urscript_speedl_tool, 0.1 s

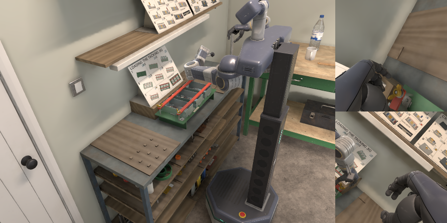R 412 640 1775, -46 87 16, -82 -48 30, 30, tips 15 24 125, 24 69 125, 6 69 125, -10 40 66, -21 40 59. L 132 877 1734, -10 99 -8, 46 -3 -89, 51, tips 15 -1 125, 15 -92 125, 6 -44 74, -10 -40 66, -21 -39 59. Base. Camera 1038, -4 57 82, 100 7 0

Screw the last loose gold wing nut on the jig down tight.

speedl(in_tool([0.000, 0.000, 0.000, 0.00, 0.00, 0.00]), a=5) # right
rq_move(175) # right
set_thumb([0.000, 0.000, 0.000]) # right
set_index([0.000, 0.000, 0.000]) # right
set_middle([0.000, 0.000, 0.000]) # right
set_ring([0.000, 0.000, 0.000]) # right
set_little([0.000, 0.000, 0.000]) # right
speedl(in_tool([0.018, 0.058, -0.043, 0.05, 0.25, -0.56]), a=5) # left
rq_move(119) # left
set_thumb([0.000, 0.000, 0.000]) # left
set_index([0.000, 0.000, 0.000]) # left
set_middle([0.000, 0.000, 0.000]) # left
set_ring([0.000, 0.000, 0.000]) # left
set_little([0.000, 0.000, 0.000]) # left
set_base([0.000, 0.000, 0.00])
